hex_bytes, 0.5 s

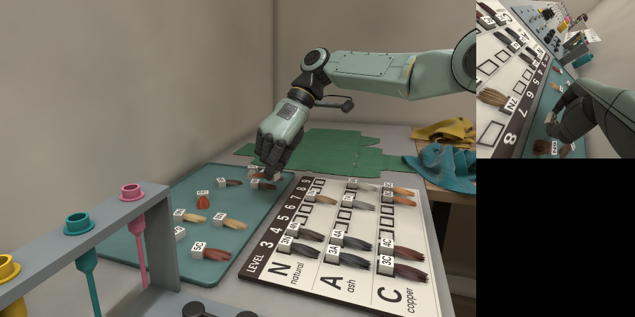R 75 276 723, -23 96 18, -61 1 -79, 10, tips 19 35 148, 21 76 150, 8 53 77, -14 50 69. Base. Camera 1149, -1 32 95, 100 3 0

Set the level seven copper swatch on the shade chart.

9587A6750951807C62FFF80080080080080080080080C7F880080D7F4800800800
